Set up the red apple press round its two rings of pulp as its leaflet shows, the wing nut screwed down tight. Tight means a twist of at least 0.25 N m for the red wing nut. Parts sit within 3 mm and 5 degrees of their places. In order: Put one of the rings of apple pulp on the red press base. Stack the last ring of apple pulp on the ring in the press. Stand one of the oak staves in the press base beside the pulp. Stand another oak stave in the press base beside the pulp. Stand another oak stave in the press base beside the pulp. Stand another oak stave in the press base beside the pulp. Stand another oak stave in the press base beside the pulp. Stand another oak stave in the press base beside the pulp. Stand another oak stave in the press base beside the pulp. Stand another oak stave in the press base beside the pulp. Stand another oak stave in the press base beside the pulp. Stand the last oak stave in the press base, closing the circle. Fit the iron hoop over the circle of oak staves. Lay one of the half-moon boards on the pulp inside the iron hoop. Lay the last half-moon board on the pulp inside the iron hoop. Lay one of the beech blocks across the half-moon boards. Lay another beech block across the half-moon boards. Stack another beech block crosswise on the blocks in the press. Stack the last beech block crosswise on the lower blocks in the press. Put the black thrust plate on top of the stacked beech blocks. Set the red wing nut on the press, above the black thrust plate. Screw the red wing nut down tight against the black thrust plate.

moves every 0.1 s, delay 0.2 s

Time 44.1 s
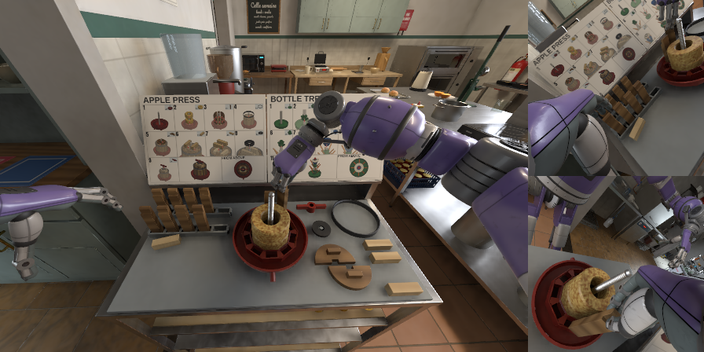C538 R512581343481596519432501427005t515537624i523557625m506556626r490542556e585540303 L413571296500600500470500405096t515524616i521382616m504382618r487381614e374532207 E488538

hold
hold
hold
R501501500500498501500
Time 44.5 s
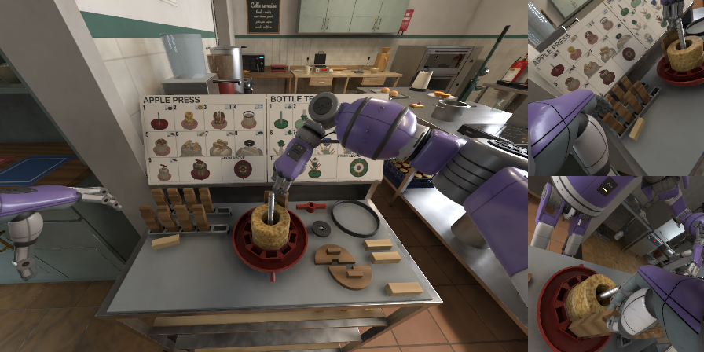C538 R512581341480597516440501420005t515537624i523557625m506556626r490542556e584541304 L413571296500600500470500405096t515524616i521382616m504382618r487381614e374532207 E488538

R503501500500494502500
R503502500500493501500
R501503500
R500504500501499500500
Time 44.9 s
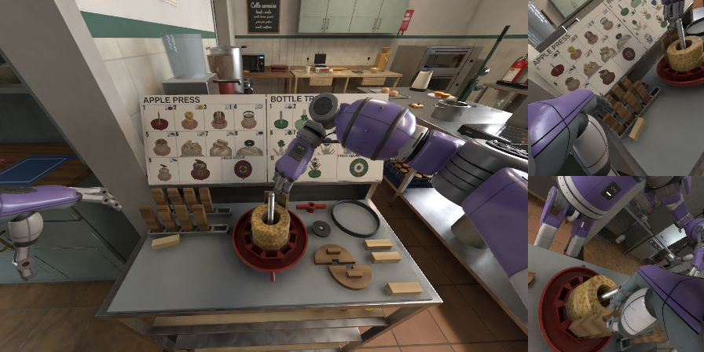C538 R512582341477596515444499417005t515537624i523557625m506556626r490542556e583541304 L413571296500600500470500405096t515524616i521382616m504382618r487381614e374532207 E488538

R500505500
R500506500500500500500
R500506500
R500505500
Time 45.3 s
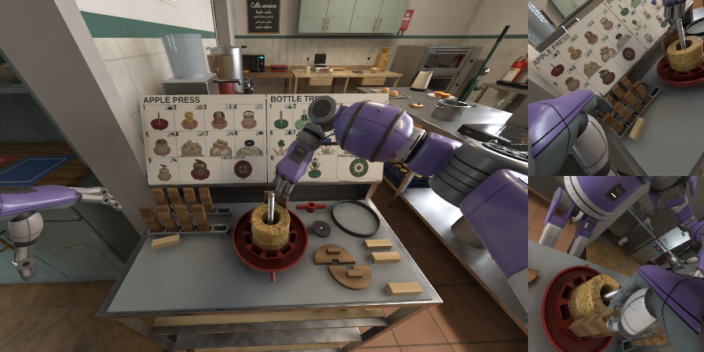C538 R513584341477596515446500416005t515537624i523557625m506556626r490542556e583542304 L413571296500600500470500405096t515524616i521382616m504382618r487381614e374532207 E488538

R500505500
R500506500
R500506500
R500506500
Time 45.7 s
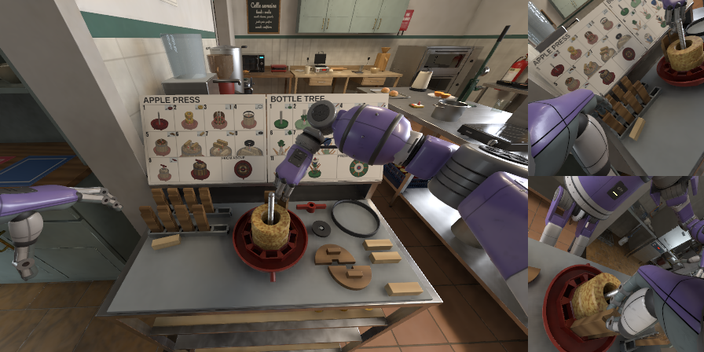C538 R513586341477596515446500416005t515537624i523557625m506556626r490542556e583543304 L413571296500600500470500405096t515524616i521382616m504382618r487381614e374532207 E488538

R500505500t500520492i498489496m500490495r500501500
hold
hold
Rt500515495i499493497m499493497
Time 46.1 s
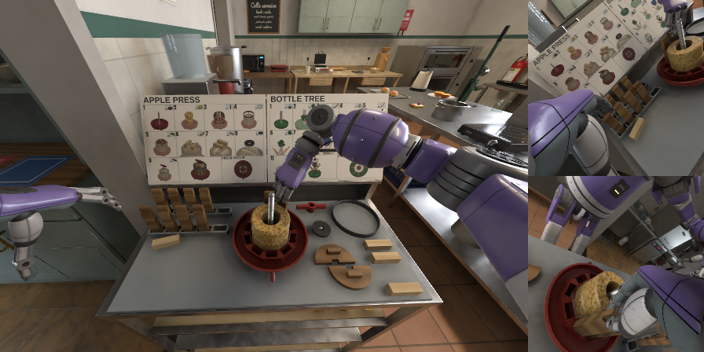C538 R512588341477596515446500416005t515537624i523557625m506556626r490543556e583544304 L413571297500600500470500405096t515524616i521382616m504382618r487381614e374532207 E488538

Rt500504499i500498499m499498499
Rt500499500i500501500m500501500
Rt500499500i500502500m500501500
Rt500499500i500502500m500502500
R500498500t500498500i500503500m500502500
R500491500t500494499i500506500m500507499r500499502
R499483501500501500500t500493499i500506500m500507499r500498506
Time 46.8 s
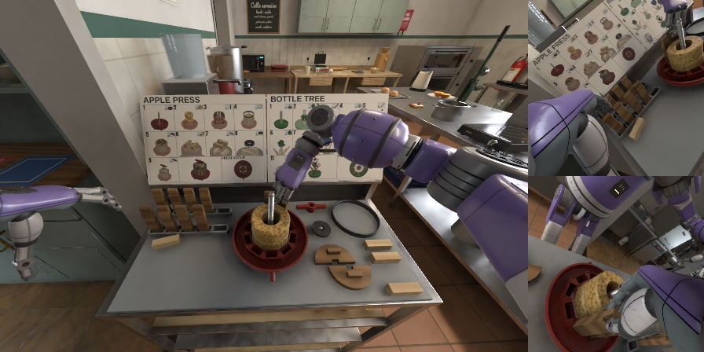C538 R513588341477596515446500416009t515535625i524559625m506558626r490543556e583544304 L413571296500600500470500405096t515524616i521382616m504382618r487381614e374532207 E488538

R496479503499509500500t500495500r500497507e503488500
R492479504499518499500r500498506
R482477506498532497500r500499505
R472476506496542497500r500500503
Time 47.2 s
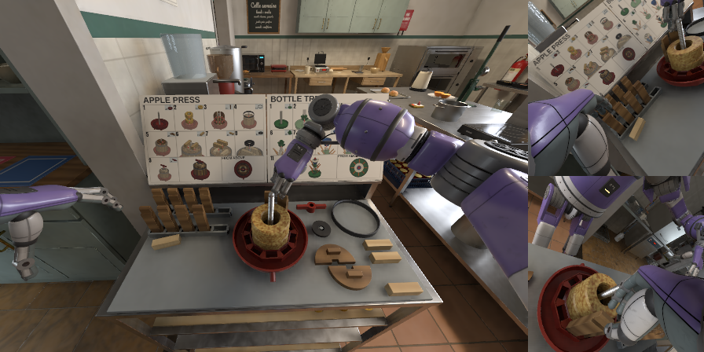C538 R511581342479596516438500421022t515528624i524565625m506565625r490540562e583541304 L413571296500600500470500405096t515524616i521382616m504382618r487381614e374532207 E488538

R463479504495547498500
R459485502495546499500e493481505
R456491500496546500500
R456497499496544500500
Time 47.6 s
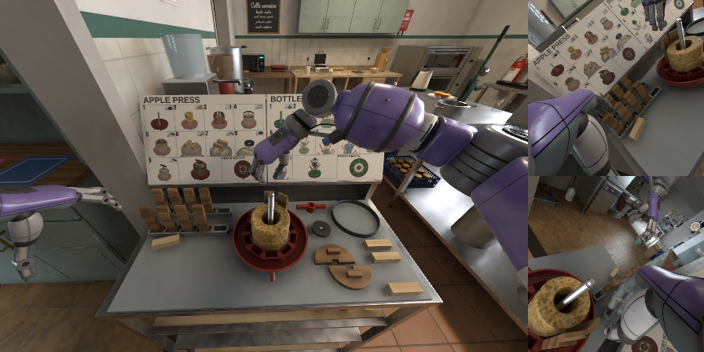C538 R499572344495598518404500472023t515528625i524565625m506566625r490540565e584536304 L413571296500600500470500405096t515524616i521382616m504382618r487381614e374532207 E488538

R455501497496542501500
R454506496497542502500r500500501e460502515
R452510494497543503500e450515515
R451516493497546503500e439515513
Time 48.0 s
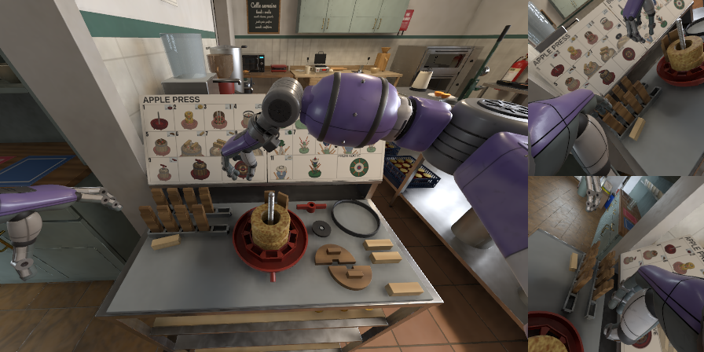C538 R481571343505599511407501536023t515528625i524565625m506566625r490540565e574528308 L413570296500600500470500405096t515524616i521382616m504382618r487381614e374532207 E488538

R449521492497550504500e429511509
R451530491498551504500e424515502
R460532491500547504500e430518494
R474531492501538504500e447518491
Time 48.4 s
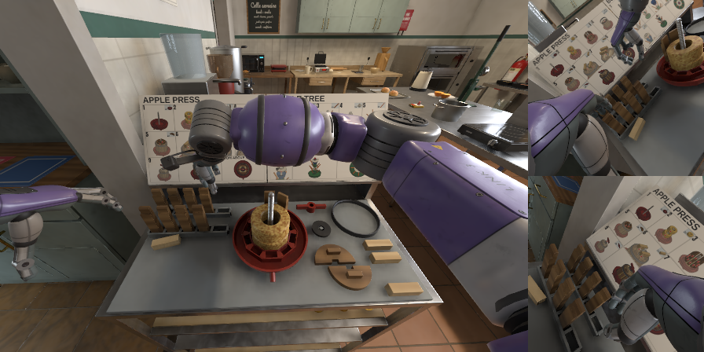C538 R460579339504600501452501588023t515528625i524565625m506566625r490540566e549533314 L413571296500600500470500405096t515524616i521382616m504382618r487381614e374532207 E488538

R488527495501526503500
R496523498500514501500
R499519499
R500512499
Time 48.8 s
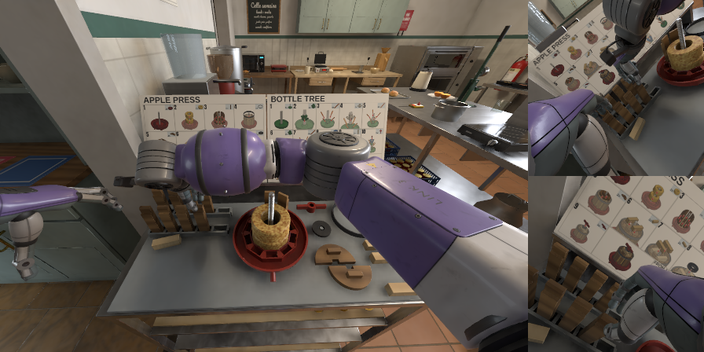C538 R450591337499600500500500600023t515528625i524565625m506566625r490540566e527541311 L413571296500600500470500405096t515524616i521382616m504382618r487381614e374532207 E488538

hold
R500501500
hold
hold
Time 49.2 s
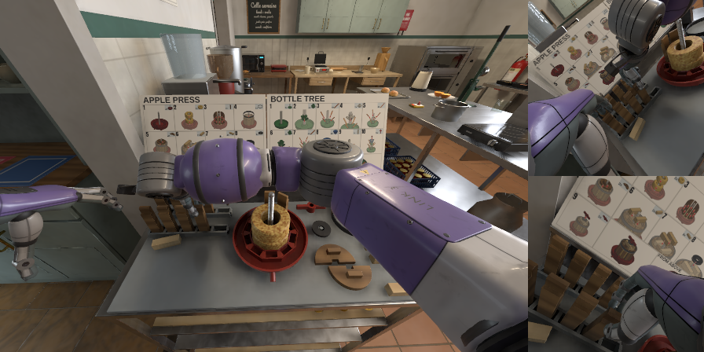C538 R450595336500600500501500600023t515528625i524565625m506566625r490540566e525544310 L413571296500600500470500405096t515524616i521382616m504382618r487381614e374532207 E488538

hold
R500499500501501500500
R500498500501502500500
R500499499500502500500
hold
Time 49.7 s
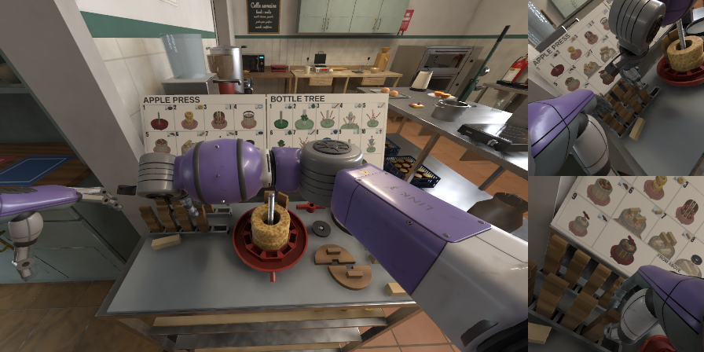C538 R450595336500600500502500600023t515528625i524565625m506566625r490540566e525544310 L413571296500600500470500405096t515524616i521382616m504382618r487381614e374532207 E488538

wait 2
Rt500506500i500495500m500496500
R499501501
Rt500506500i500495500m500496500
Rt500505500i500495500m500496500
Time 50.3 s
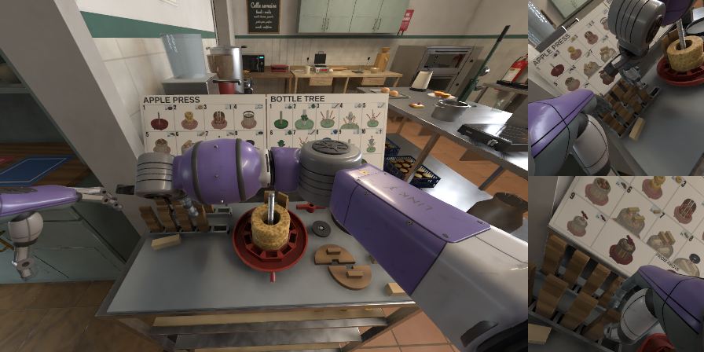C538 R450595336500600500504500600021t515529625i524565625m506565625r490540566e525544310 L413571296500600500470500405096t515524616i521382616m504382618r487381614e374532207 E488538

Rt500505500i500495500m500496500
Rt500505500i500495500m500496500
Rt500501500i500498500m500495500
Rt501506498i499497499m500498499r500500499
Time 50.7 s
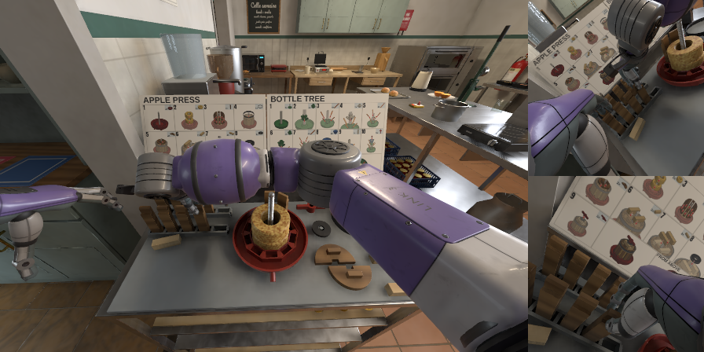C538 R449595337500600500503500600009t515535625i524558626m506560625r490540566e524544310 L413571296500600500470500405096t515524616i521382616m504382618r487381614e374532207 E488538

Rt501514495i498494498m500496498r500500497
R500499500t502522491i498491496m499494496
R500489500i498490496m499492496r500500497
R501479499t503521492i498489496m499490496r500500497
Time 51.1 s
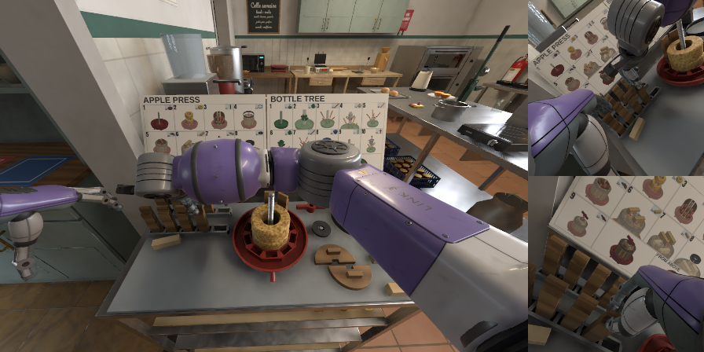C538 R449595337500600500504500600006t515536625i524557626m507558625r490540565e525544310 L413571296500600500470500405096t515524616i521382616m504382618r487381614e374532207 E488538

R503475498500499500500t503520493
R507474496500497499500r500500497e508484504
R518471490500491499500r500501497e524482507
R531466484500486500500e542482509
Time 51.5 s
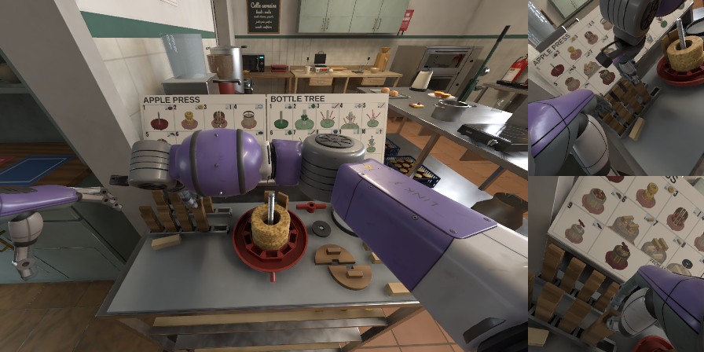C538 R450588336500600500503500600005t515538624i524557626m506558625r490540561e525541310 L413571296500600500470500405096t515524616i521382616m504382618r487381614e374532207 E488538

R543464480499481500500r500501497e556483507
R549465478499477500500e564485502
R552468479499474500500e569488495
R554472481499472499500r500501499e574491488
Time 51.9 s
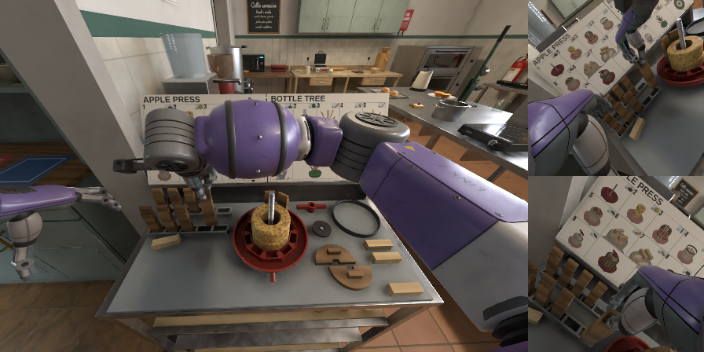C538 R462574330500600500483500599005t515538625i524557626m506558625r490541558e542533313 L413571296500600500470500405096t515524616i521382616m504382618r487381614e374532207 E488538

R557477483499470499500
R559481486499467500500
R561487490499463500500
R562494496499461500500
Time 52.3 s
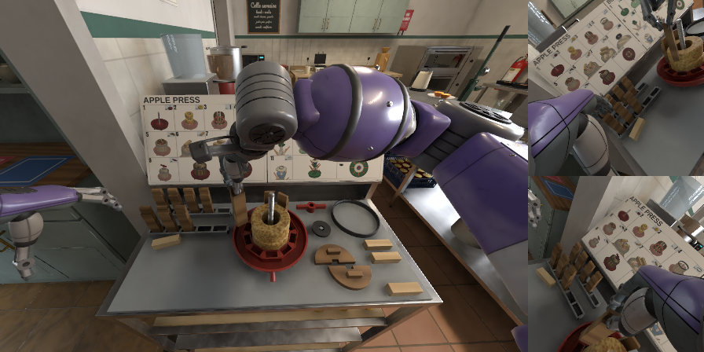C538 R486562322500600501445499584005t515538625i524557626m506558625r490542556e573529309 L413571297500600500470500405096t515524616i521382616m504382618r487381614e374532207 E488538

R554504504499462500500
R547513511499461500500
R535523518499463500500
R524531522499466500500
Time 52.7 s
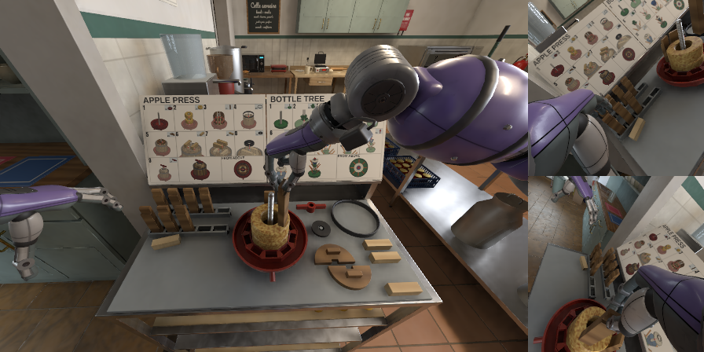C538 R511559320500600501409500542005t515538625i524557626m506558625r490542556e601533291 L413571297500600500470500405096t515524616i521382616m504382618r487381614e374532207 E488538

R511536524500470500500
R498536523500474500500e479514520
R490530517500480499500
R488520511501487499500
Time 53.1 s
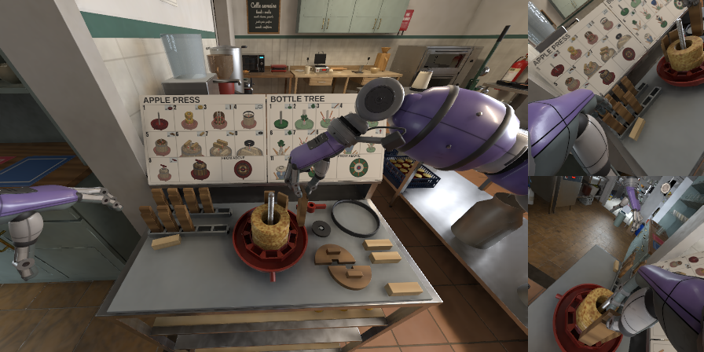C538 R522571328500600500400500492005t515538625i524557626m506558625r490542556e602540290 L413571296500600500470500405096t515524616i521382616m504382618r487381614e374532207 E488538

R492511505501493500500
hold
hold
hold
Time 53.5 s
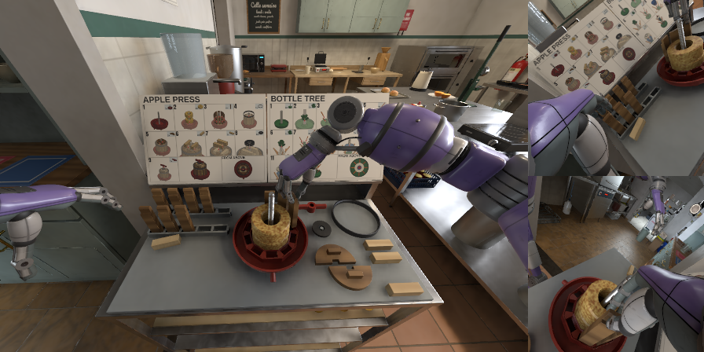C538 R518581333500600500404500470005t515538625i524557626m506558625r490542556e594544296 L413571296500600500470500405096t515524616i521382616m504382618r487381614e374532207 E488538

R500500501
hold
hold
R501500499499500501500
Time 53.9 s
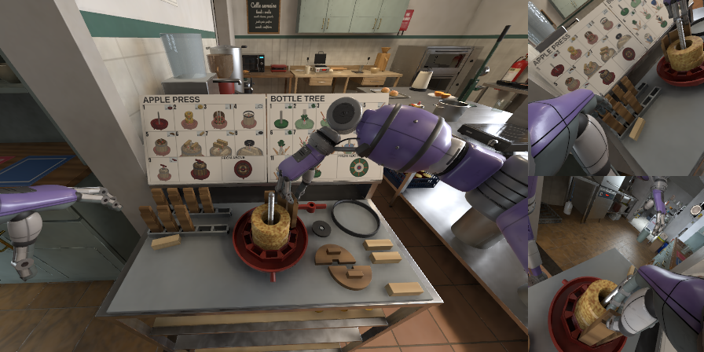C538 R518581333500600500404500470005t515538625i524557626m506558625r490542556e594544296 L413571296500600500470500405096t515524616i521382616m504382618r487381614e374532207 E488538

R502500499499500503500
R502501500
R501502500
R500503500
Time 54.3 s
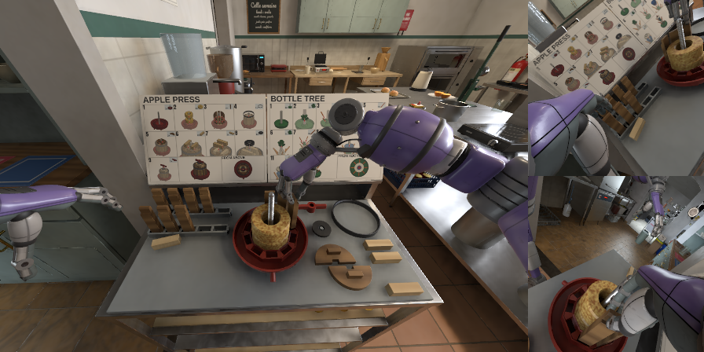C538 R518581333497600499404497471005t515538625i524557626m506558625r490542556e595544296 L413571296500600500470500405096t515524616i521382616m504382618r487381614e374532207 E488538

R500505500
R500506500
R500506499
R500506499
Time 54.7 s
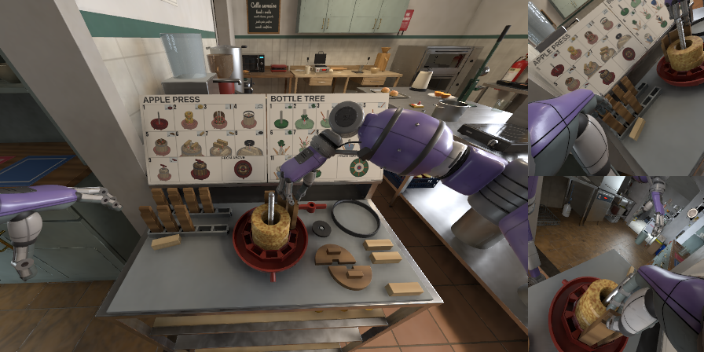C538 R518583333497600499405497470005t515538625i524557626m506558625r490542556e595545295 L413571296500600500470500405096t515524616i521382616m504382618r487381614e374532207 E488538

R500506500
R500505501
R500505500t502519493m500490495r500501499
R500506500
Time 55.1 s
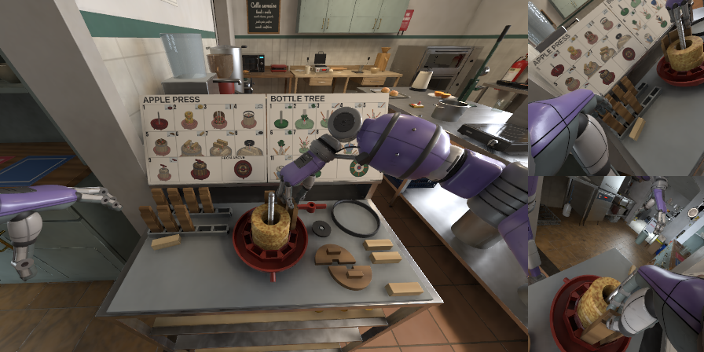C538 R518585333497600499405497470005t515538625i524557626m506558625r490542556e595546295 L413571296500600500470500405096t515524616i521382616m504382618r487381614e374532207 E488538

R500504500
hold
hold
Rt501514495i499492497m499493497
R500500500t500504499i500498499m500498499
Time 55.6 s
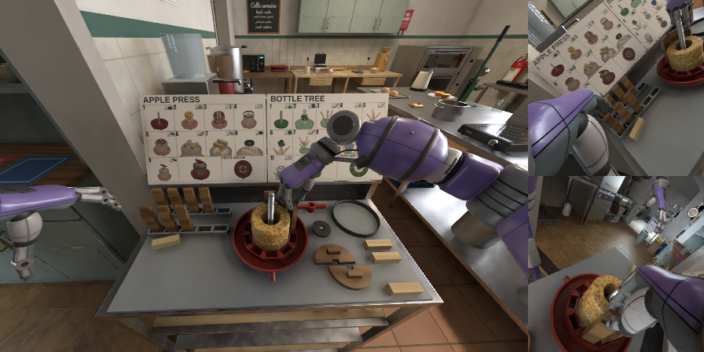C538 R518587333497600499404497470005t515537625i524557626m507558625r490543555e595547295 L413571296500600500470500405096t515524616i521382616m504382618r487381614e374532207 E488538

Rt500499500i500501500m500501500
Rt500499500i499502500m500502500
Rt500498500i499502500m500502500
R500499500t500498500i500502500m500502500
R500491500t500493500i500506500m500506500r500499502
R499484501i500506500r500498506
R494484505500505500500m499504500r500497507
R487487510500513500500t500498499m499501500r500498507
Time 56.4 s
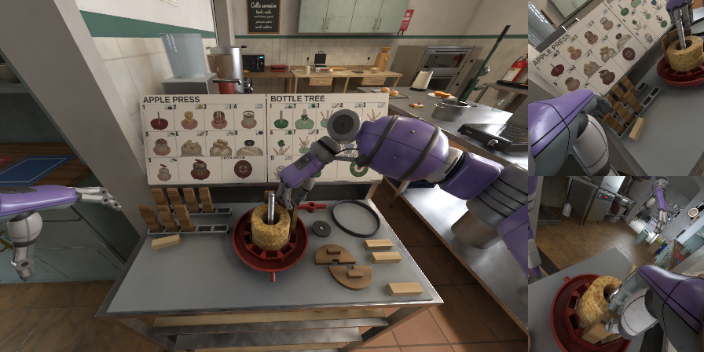C538 R518585333497600499405497470013t515533625i524561626m507562625r490543556e595546295 L413571296500600500470500405096t515524616i521382616m504382618r487381614e374532207 E488538

R472491518500526499500r500499505e491492508
R457494523500538499500
R449498520500542500500r500500502
R447501514500543500500
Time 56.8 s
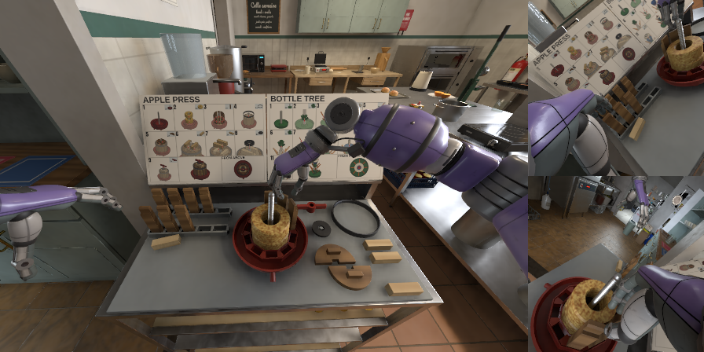C538 R512580338498600500400498491022t515528624i524565626m506566625r490540564e592544298 L413571296500600500470500405096t515524616i521382616m504382618r487381614e374532207 E488538

R444503511500544499500
R441505509501544500500
R438507509501545500500
R437509511501545500500
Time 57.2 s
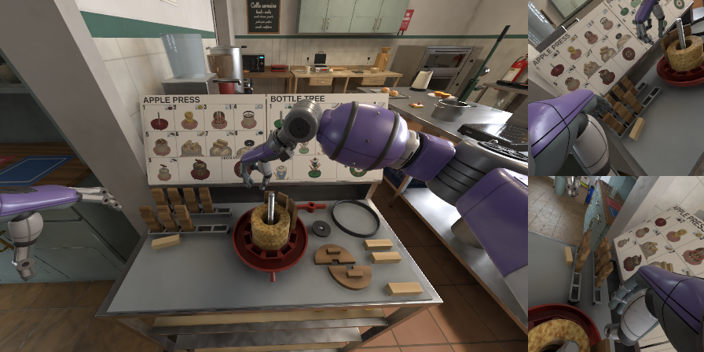C538 R489580345500600499415500552022t515528624i524565626m506566625r490540566e579542306 L413571296500600500470500405096t515524616i521382616m504382618r487381614e374533207 E488538

R439512514501544500500
R443515516501542499500
R455517514501533499500
R470518511501523499500
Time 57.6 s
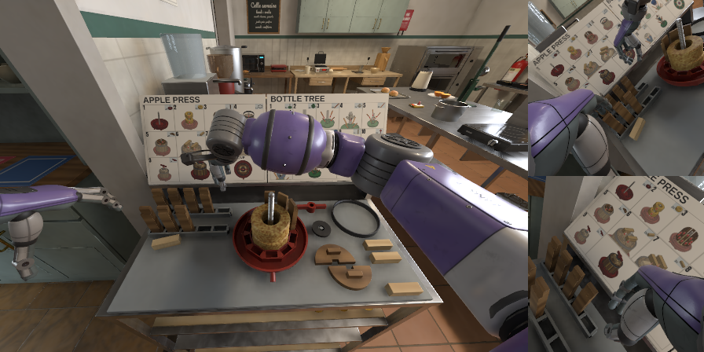C538 R463584350499600499465501594022t515528624i524565626m506566625r490540566e547543313 L413571296500600500470500405096t515524616i521382616m504382618r487381614e374533207 E488538

R485519507501513500500
R495519503
R500515501
R501508500
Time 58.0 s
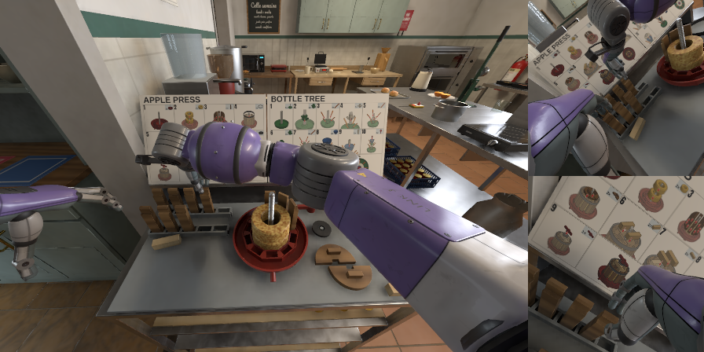C538 R449591355500600499500501600022t515528624i524565626m506566625r490540566e522545309 L413571296500600500470500405096t515524616i521382616m504382618r487381614e374533207 E488538

hold
hold
Ri500498500m500499500
R501501501501501499500t500504500i500494500m500495500
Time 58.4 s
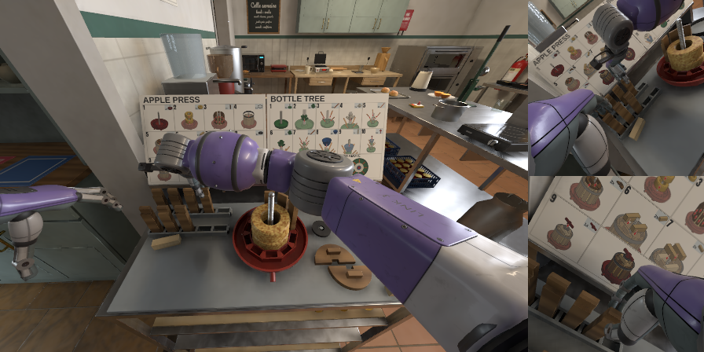C538 R449595355500600499501501600022t515528624i524565626m506566625r490540566e522547308 L413571296500600500470500405096t515524616i521382616m504382618r487381614e374532207 E488538

R501501501501503499500
Ri500494500m500495500
Rt500503501i500494500m500495500
Rt500503501i500494500m500495500
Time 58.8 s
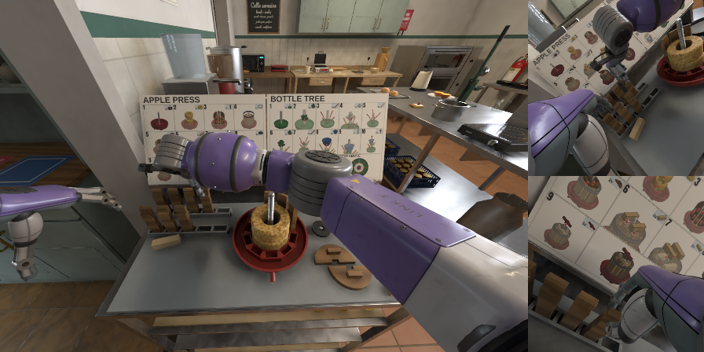C538 R449596355500600500503500600014t515531624i524560626m506561625r490540566e521547308 L413571296500600500470500405096t515524616i521382616m504382618r487381614e374532207 E488538

Rt500504500i500493499m500495500
Rt500504500m500495500
Rt501506498i499497499m500498499
Rt502514496i498495498m500496497r500500498
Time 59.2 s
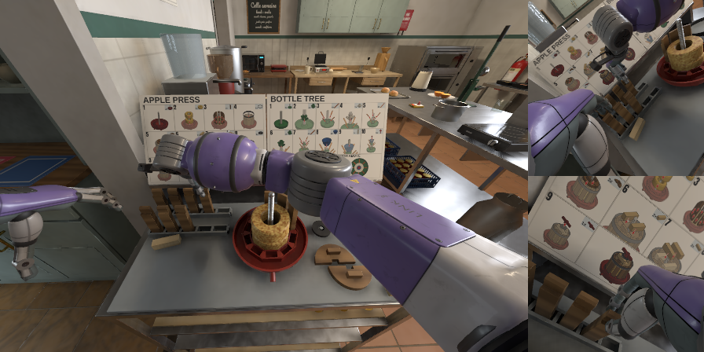C538 R449596355500600500504500600008t515533625i524554626m506556626r490540566e521547308 L413571296500600500470500405096t515524616i521382616m504382618r487381614e374532207 E488538

R500499500t502522492i498491496m499493495r500500497
R500490500t502523492i498489496m499491495
R500480500i498488495m499490495r500500497
R501478501t503521492r500500497
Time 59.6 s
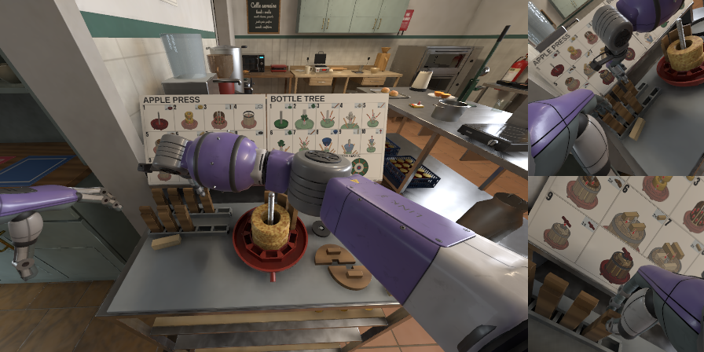C538 R449595355501600500504500600005t515535625i524554626m506556625r490540564e521547308 L413571296500600500470500405096t515524616i521382616m504382618r487381614e374532207 E488538

R505482502500499500500e506488504
R518485505500497500500i496490496r500500497
R532487508500495500500
R546489509499493500500r500501497
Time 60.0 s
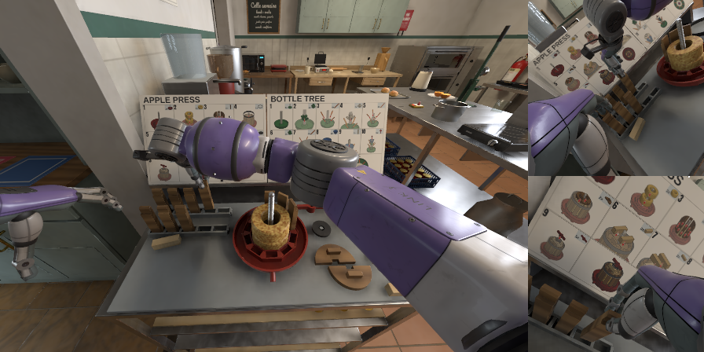C538 R451586356500600501502499600005t514535625i525553625m506556625r490540561e522543309 L413571296500600500470500405096t515524616i521382616m504382618r487381614e374532207 E488538

R555490508499490500500e562497507
R560490506500488500500e568497502
R561491503500487500500i498488495r500501499e567498495
R561493499499486500500e566498489
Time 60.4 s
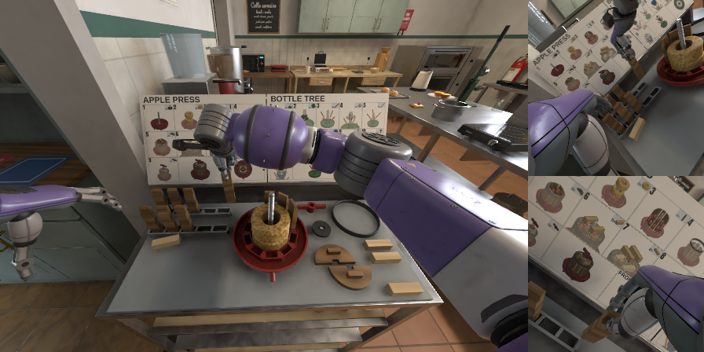C538 R472582359500600501490499599005t514535624i524554626m506556625r490541557e543542313 L413571296500600500470500405096t515524616i521382616m504382618r487381614e374532207 E488538

R561493496499484500500e566498482
R560494490499482500500r500501499e564498476
R558494485499480500500e561497470
R555496478499478499500e558496464
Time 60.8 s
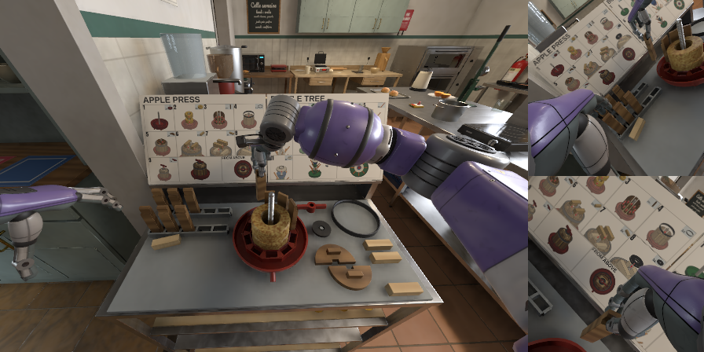C538 R498578358500600501467499595005t514535625i525553626m506556625r490542557e573541308 L413571296500600500470500405096t515524616i521382616m504382618r487381614e374532207 E488538

R551496471499475500500
R543498464499473500500
R531501460499472500500
R516503459499472500500
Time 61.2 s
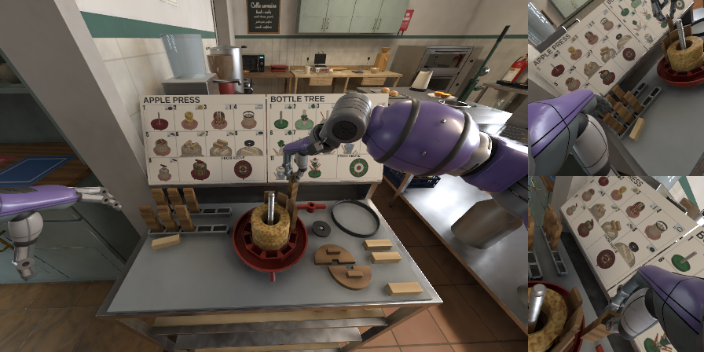C538 R521577348500600501437499578005t514535625i525553626m506556625r490543556e598539293 L413571297500600500470500405096t515524616i521382616m504382618r487381614e374532207 E488538

R503505461499474500500t504522492
R491507466498478500500
R481508473499481500500
R478509483499487500500
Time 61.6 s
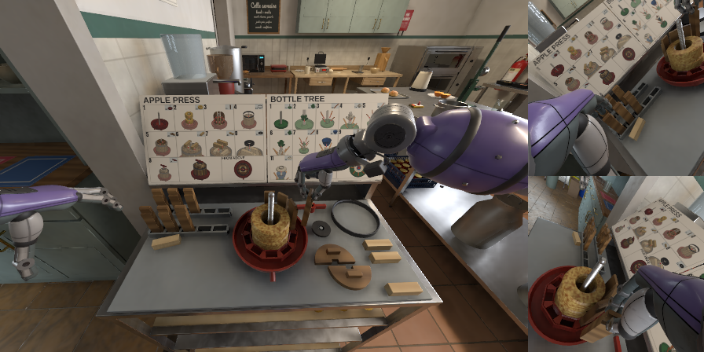C538 R527578332500600501414499551005t514535625i525553626m506556625r490543556e610538280 L413571297500600500470500405096t515524616i521382616m504382618r487381614e374532207 E488538

R480507491499493500500
R487504496
R495502498
hold
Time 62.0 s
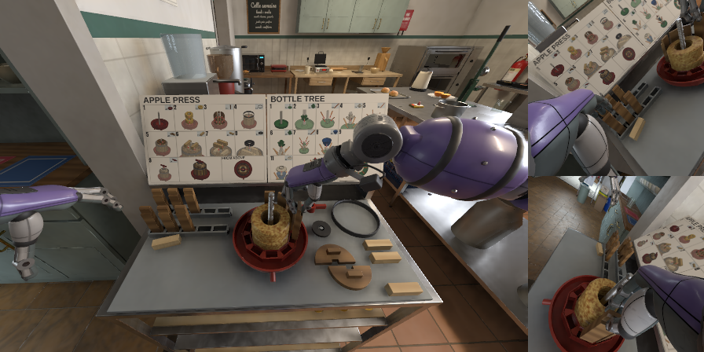C538 R519581324500600501405500532005t515535625i525553626m506556625r490543556e608540283 L413571296500600500470500405096t515524616i521382616m504382618r487381614e374532207 E488538

hold
hold
R499500501499502500500
R498501502498506499500
R498503502499507498500
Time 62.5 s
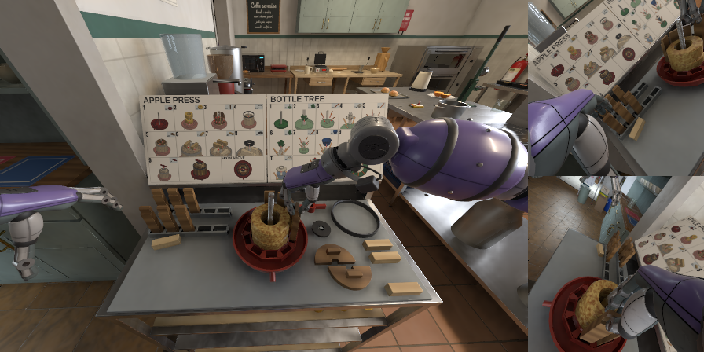C538 R518581323500600500405500532005t515535625i525553626m506556625r490543556e607541284 L413571297500600500470500405096t515524616i521382616m504382618r487381614e374532207 E488538

R499503500
R500504500
R501505500500501500500t505522492i496488495m499491496e500498500
R501506500
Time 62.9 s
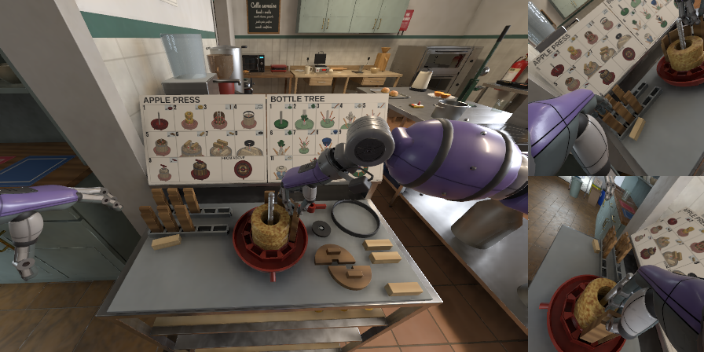C538 R518582324502600499408502539005t515535625i525553626m506556625r490543556e606541285 L413571297500600500470500405096t515524616i521382616m504382618r487381614e374532207 E488538

R500505500500500500500
R500505500
R500505500
R500506500
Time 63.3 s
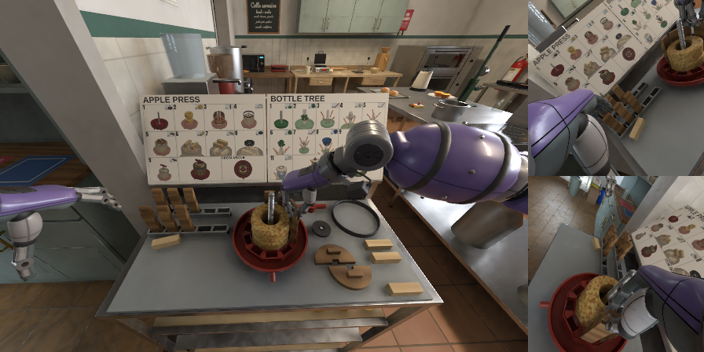C538 R518584324502600499408502540005t515535625i525553626m506556625r490543556e606541285 L413571296500600500470500405096t515524616i521382616m504382618r487381614e374532207 E488538

R500506500
R500506500
R500505500
hold
